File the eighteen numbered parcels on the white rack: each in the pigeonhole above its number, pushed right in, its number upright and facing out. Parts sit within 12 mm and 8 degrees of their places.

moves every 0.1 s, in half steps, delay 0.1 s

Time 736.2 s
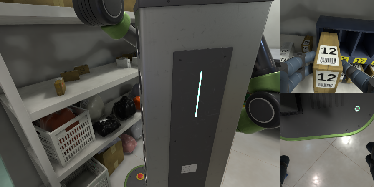C524 R581671380500600500489500599126t500425646i512574647m488574647e592558334 L531524562425534557561500579035t500526645i512474647m488474646e516531448

L456500532
L453504533
L453504533
L459506529
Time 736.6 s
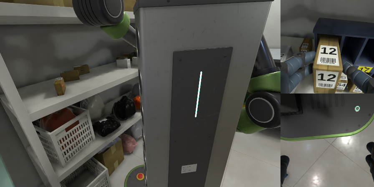C524 R581671380500600500489500599126t500425646i512574647m488574647e592558334 L524524568425534557561500579035t500526645i512474647m488474646e513530451

L465506522
L477506513
hold
hold
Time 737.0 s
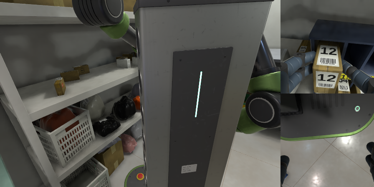C524 R581671380500600500489500599126t500425646i512574647m488574647e592558334 L519525572425534557561500579035t500526645i512474647m488474646e510529453

hold
Lt500493499i500508498m500506499
Lt500498500i500503500m500502500
Lt500501500i500499500m500499500
Lt500502500i500498500m500498500
Lt500503500i500496500m500497500
Lm500497500
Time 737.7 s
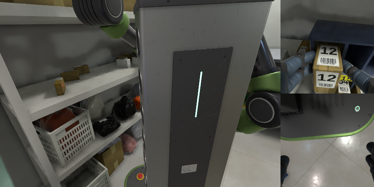C524 R581671380500600500489500599126t500425646i512574647m488574647e592558334 L518525573425534557561500579037t500528645i512474647m488473647e510529453

hold
Li500498500
Lt500501500
L510498489
L521498480
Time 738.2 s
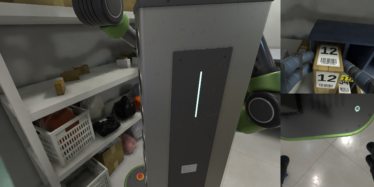C524 R581670380500600500489500599126t500425646i512574647m488574647e592558334 L518526573425534557561500579043t500530645i512470647m488470647e510529453

L538498466
L545496460
L544496462
L535498471
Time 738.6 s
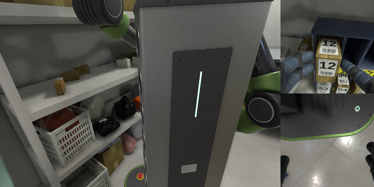C524 R581670380500600500489500599126t500425646i512574647m488574647e592558334 L523526569425534557561500579044t500531645i512469647m488470647e512530451

L527504494
L525510514500502500500
L522512528
L517510531500504500500
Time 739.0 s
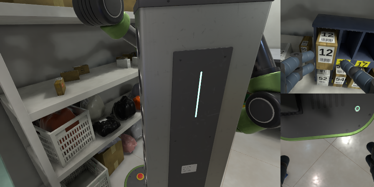C524 R581670380500600500489500599126t500425646i512574647m488574647e592558334 L529526567425534557561500579044t500531645i512469647m488470647e515529450

L501506530
L483502526
L474498523
L473500518
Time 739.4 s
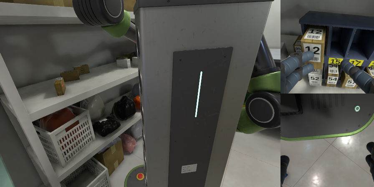C524 R581671380500600500489500599126t500425646i512574647m488574647e592558334 L531528572426534558562501578044t500531645i512469647m488470647e516523453

L479498512
hold
hold
hold
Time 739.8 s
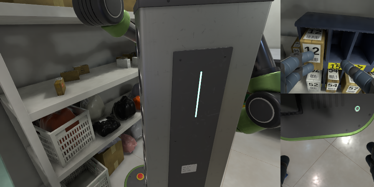C524 R581671380500600500489500599126t500425646i512574647m488574647e592558334 L528528575426534558562501578044t500531645i512470647m488470647e514522455

L505498491t500509501i500491500m500491500
L515498480501500498500t500510500i500488499m500490500
L518502466499502496500i500488499
L509506454498502493500i500495500
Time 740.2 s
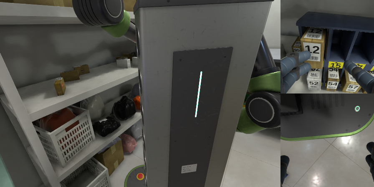C524 R581670380500600500489500599126t500425646i512574647m488574647e592558334 L529528573426534558562500578059t500538646i512462647m488463647e515523454

L488516439497502491500i500500501
L465520427496500486500i500502500
L441528417493500483500i500502500
L421532415494500481500
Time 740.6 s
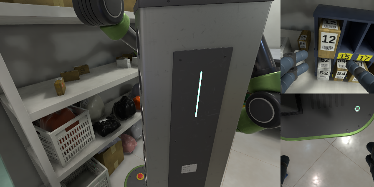C524 R581671380500600500489500599126t500425646i512574647m488574647e592558334 L528530565429539559563498578064t500541645i512459647m488461647e513534448

L403534424494502481500
L390536437494500481500
L372536454494498479500
L360538465492498479500
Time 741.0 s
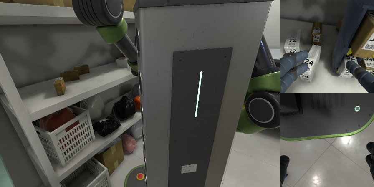C524 R581670380500600500489500599126t500425646i512574647m488574647e592558334 L514536552435549558564494577063t500541645i512460646m488461647e503550439

L355540474494498479500
L359540479494498479500
L377540485496498480500
L398536490497498482500
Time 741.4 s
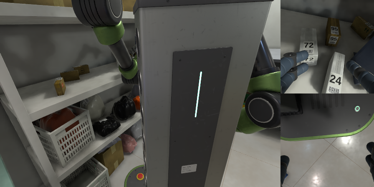C524 R581670380500600500489500599126t500425646i512574647m488574647e592558334 L488544547442560555562488578063t500541645i512460647m488461647e489559434

L428532493498498487500
L453524497499500491500
L475514498
L490506499501500498500
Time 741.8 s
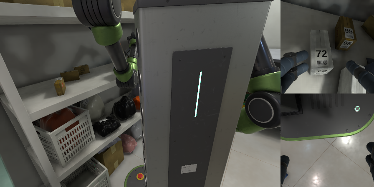C524 R581670380500600500489500599126t500425646i512574647m488574647e592558334 L476549546446564554560485578063t500541645i512460647m488461647e481563431

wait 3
L499498497
hold
L498504499
L496518501
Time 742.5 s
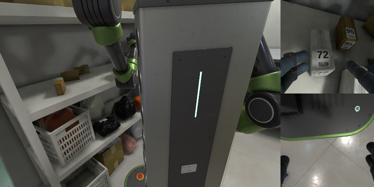C524 R581670380500600500489500599126t500425646i512574647m488574647e592558334 L475550546446565554560484578063t500541645i512460647m488461647e480563431

L493532502
L489544503
L489546503
L489542503
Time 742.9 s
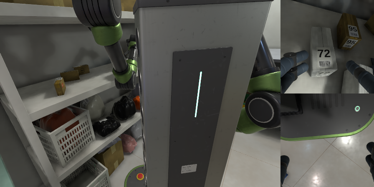C524 R581670380500600500489500599126t500425646i512574647m488574647e592558334 L475554547446565554560484578063t500541645i512460647m488461647e480564429

L493530502
hold
hold
hold
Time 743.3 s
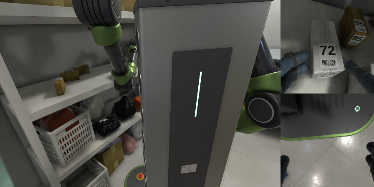C524 R581670380500600500489500599126t500425646i512574647m488574647e592558334 L473561548446565554560484578063t500541645i512460647m488461647e479566427

L499498497
hold
Lt500496500i500504500m500504500
Lt500495500i500505500m500505500
Lt500495500i500505500m500505500
Lt500495500i500505500m500505500
Lt500495500i500505500m500505500
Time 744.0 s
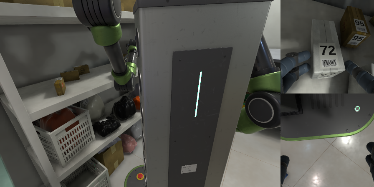C524 R581670380500600500489500599126t500425646i512574647m488574647e592558334 L473561548446565554560484578057t500537645i512464647m488464647e479566427

Lt500495500i500505500m500505500
Lt500495500i500505500m500505500
Lt500498500i500502500m500502500
Lt500492499i500505499m500506499
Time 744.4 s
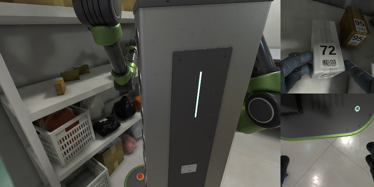C524 R581670380500600500489500599126t500425646i512574647m488574647e592558334 L473561548446565554560484578049t500533645i512468647m488468647e479566427

Lt500487497i500509498m500510498
Lt500485496i500511497m500511497
Lt500485496i500512497m500513497
hold
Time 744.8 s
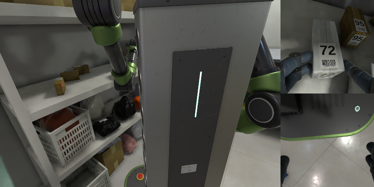C524 R581670380500600500489500599126t500425646i512574647m488574647e592558334 L473561548446565554560484578046t500531645i512468647m488468647e479566427

hold
L501484498
L501468496
L508454488
L518448477
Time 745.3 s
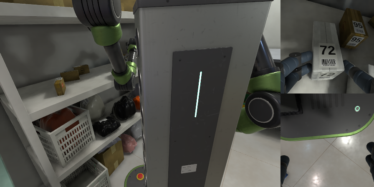C524 R581670380500600500489500599126t500425646i512574647m488574647e592558334 L473559548446565554560484578045t500531645i512469646m488468647e479565428

L538440460
L559432443499498502500
L583426433499500504500
L597424429501500504500
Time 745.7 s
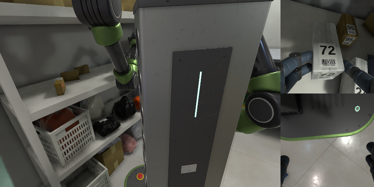C524 R581670380500600500489500599126t500425646i512574647m488574647e592558334 L478550542446565554560484578045t500531645i512469646m488468647e482565428

L607426432501502504500
L609430437503502505500
L600440446503502505500
L586452457503502505500
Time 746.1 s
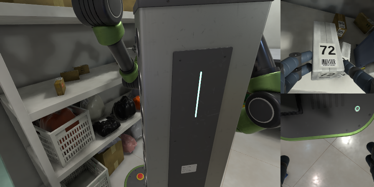C524 R581670380500600500489500599126t500425646i512574647m488574647e592558334 L498536530445563555561486578045t500531645i512469646m488468647e491563428

L562462470501502504500
L542474480
L521486488
L508492494
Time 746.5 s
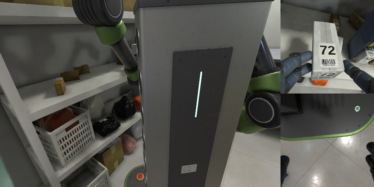C524 R581671380500600500489500599126t500425646i512574647m488574647e592558334 L508531525444561556563487577045t500531645i512469646m488468647e498561428

hold
hold
hold
L499498497502500501500 B500499500
B503495500
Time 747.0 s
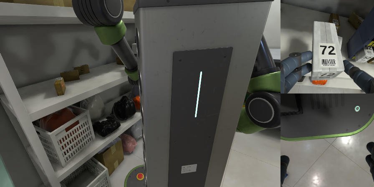C524 R581670380500600500489500599126t500425646i512574647m488574647e592558334 L509530525444561556563487577045t500531645i512469646m488468647e499560428

B508488500
B515479501
B521469501
L505502504 B526461501
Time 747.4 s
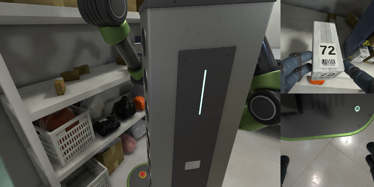C524 R585670383500600500489500599126t500425646i512574647m488574647e596558338 L512530527444561557563486577045t500531645i512469646m488468647e503560431

B530454501
B534449502
B537445502
B539442502
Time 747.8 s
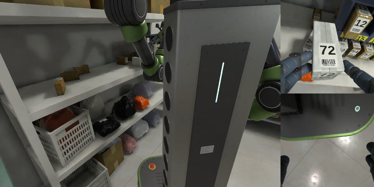C524 R604670400500600500489500599126t500425646i512574647m488574647e613558352 L531530544444561556562486577045t500531645i512469646m488468647e519560445

B540440501
B540441501
B538443501
B536446502
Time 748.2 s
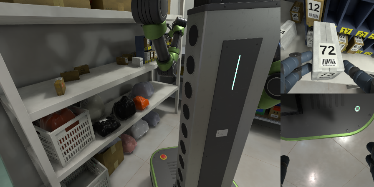C524 R626671419500600500488500599126t500425646i512574647m488574647e635558371 L553530563444561556562487577045t500531645i512469646m488468647e541560464

B533450502
B529456501
B524464501
B519472501
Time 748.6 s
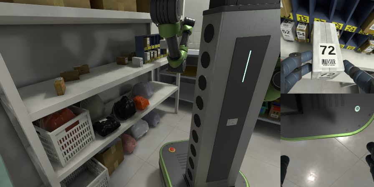C524 R645671435500600500488500599126t500425646i512574647m488574647e654558387 L571530578443561556562487578045t500531645i512469646m488468647e559560480

B513481501
B507490500
hold
hold
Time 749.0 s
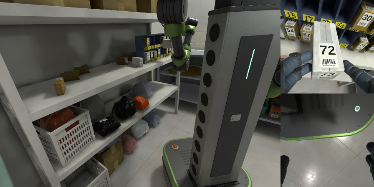C524 R651671440500600500488500599126t500425646i512574647m488574647e662558394 L576530584443561555561487578045t500531645i512469646m488468647e567561487

hold
hold
hold
hold
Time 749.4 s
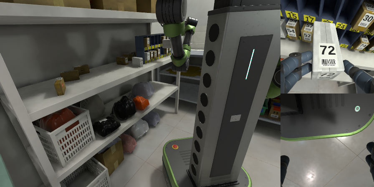C524 R650670440500600500488500599126t500425646i512574647m488574647e662558394 L576530583443561555561486578045t500531645i512469646m488468647e567560487

hold
hold
L501506509501502498500
L507518523499504496500
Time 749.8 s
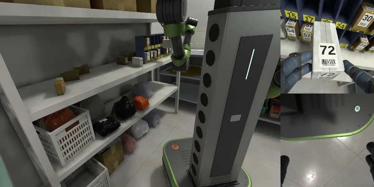C524 R651670440500600500488500599126t500425646i512574647m488574647e662558394 L576530583443561556561486578045t500531645i512469646m488468647e567560487

L515536548498510493500
L521550567498514493500
L527566588498518493500
L528572598498520493500
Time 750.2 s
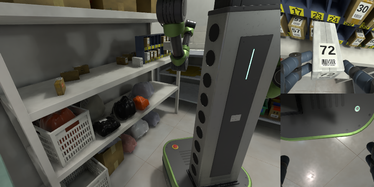C524 R651670440500600500488500599126t500425646i512574647m488574647e662558394 L578535590448563557564485575045t500531645i512469646m488468647e566560488

L522570596499520496500
L516558584501518498500
L506542563501514498500
L498524544503510499500
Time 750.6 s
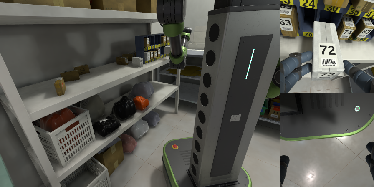C524 R651670440500600500488500599126t500425646i512574647m488574647e662558394 L583548608456565562572485567045t500531645i512469646m488468647e564558492

L494510523
hold
hold
hold
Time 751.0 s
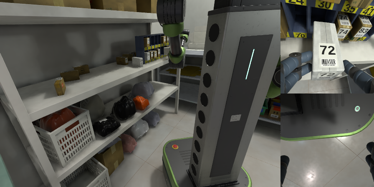C524 R651670440500600500488500599126t500425646i512574647m488574647e662558394 L583551612458565564574484565045t500531645i512469646m488468647e563556494

L491498508497498501500
L481500517497496503500
L472500526494494504500
L467502529494494504500
L462498529
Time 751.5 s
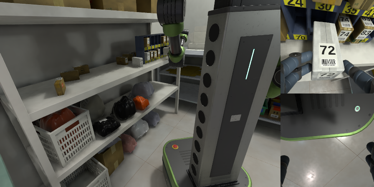C524 R651670440500600500488500599126t500425646i512574647m488574647e662558394 L581551614457565562573485566045t500531645i512469646m488468647e563555496

L461500529
L456500529
L454502529
L450510534
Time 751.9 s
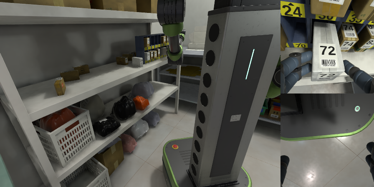C524 R651670440500600500488500599126t500425646i512574647m488574647e662558394 L575551619455566560572488568045t500531645i512469646m488468647e561552500

L445516538
L448518535
L456518529
L471516517
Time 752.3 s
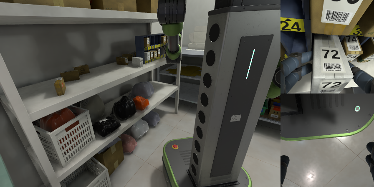C524 R651671440500600500488500599126t500425646i512574647m488574647e662558394 L567551625454566560572488568044t500531645i512470645m488469646e558550503

L482514509
hold
hold
hold
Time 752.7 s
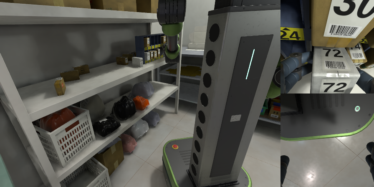C524 R651671440500600500488500599126t500425646i512574647m488574647e662558394 L565551627454565560572488568044t500531645i512470645m488470646e557549504

L502506494500500500500
L511500487
L522498478
L533494471
L540492465
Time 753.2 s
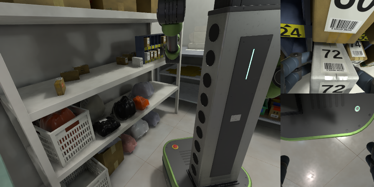C524 R651671440500600500488500599126t500425646i512574647m488574647e662558394 L565551626454565560572488568044t500531645i512470645m488469646e558550503

L543492462
L542494464
L541496466
L536496470
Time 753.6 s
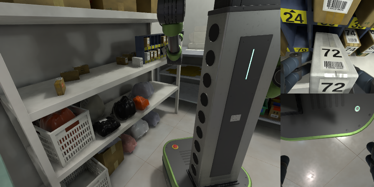C524 R651670440500600500488500599126t500425646i512574647m488574647e662558394 L573551620454565560572488568044t500531645i512470646m488469646e561552500

L531496472
L519496481
hold
hold
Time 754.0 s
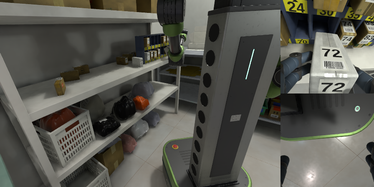C524 R651670440500600500488500599126t500425646i512574647m488574647e662558394 L578550616454565560572488568044t500531645i512470646m488469646e563554498

hold
L493496483
L486494466500498500500
L474490440500496500500
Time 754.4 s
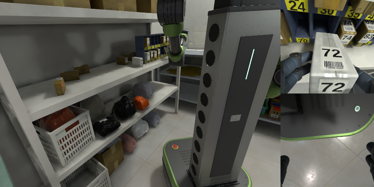C524 R651670440500600500488500599126t500425646i512574647m488574647e662558394 L579550615454565560572488568044t500531645i512470646m488469646e563554497

L465488418500494500500
L450484398500492500500
L440484386500490500500
L425482381500490500500
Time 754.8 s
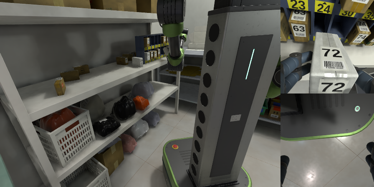C524 R651670440500600500488500599126t500425646i512574647m488574647e662558394 L574549603453565559571488570044t500531645i512470646m488469646e561560490

L415482380500490500500
L409482382500490500500
L409482388499490502500
L417486402499490502500
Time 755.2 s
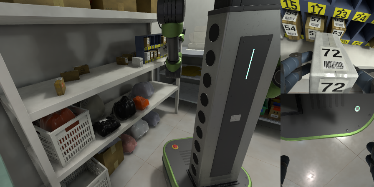C524 R650670440500600500488500599126t500425646i512574647m488574647e662558394 L559545581450565557566487574044t500531645i512470646m488469646e554569478

L431488419499490502500
L449492440
L464492458
L481496476
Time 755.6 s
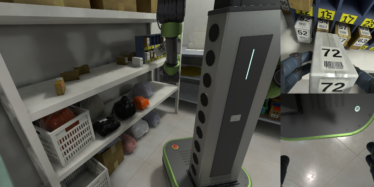C524 R650670440500600500488500599126t500425646i512574647m488574647e662558394 L548544568447565554563487577044t500531645i512470646m488469646e549573469

L491496489500498500500
hold
hold
hold
B500497503
